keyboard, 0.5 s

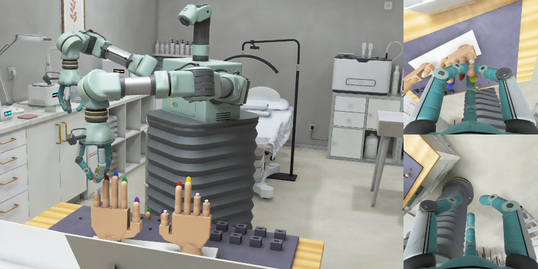R -481 348 1946, 0 100 0, -1 0 100, 39, tips 0 -28 146, 24 14 146, -24 14 147. L -266 419 1343, 0 100 0, -100 0 5, 13, tips 0 15 146, 11 -6 146, -13 -8 145. Base. Camera 653, 1 22 98, 100 -4 0

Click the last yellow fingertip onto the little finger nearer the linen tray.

L> a1 w2 x13
